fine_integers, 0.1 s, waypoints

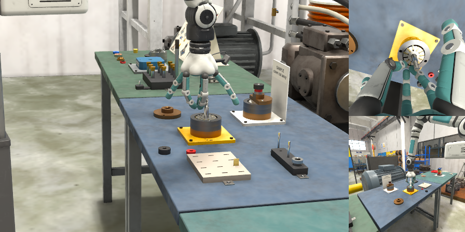R 511 -13 98, 0 0 -100, -68 -73 0, 9, tips 0 -12 146, 102 -33 137, 8 10 147, -9 10 147, -101 -32 139. Base. Camera -222 -1446 542, 40 87 -29, 91 -41 2
51084,-1348,9812,29236,-11478,62,911,0,-1169,14590,10184,-3349,13740,814,954,14693,-888,1008,14682,-10087,-3220,13921,0,0,0

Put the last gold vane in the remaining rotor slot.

50963,-2124,13760,29229,-11482,30,1732,0,-1599,14630,10905,-3555,13225,1042,1362,14687,-1044,1278,14701,-10991,-3538,13188,66,15,6
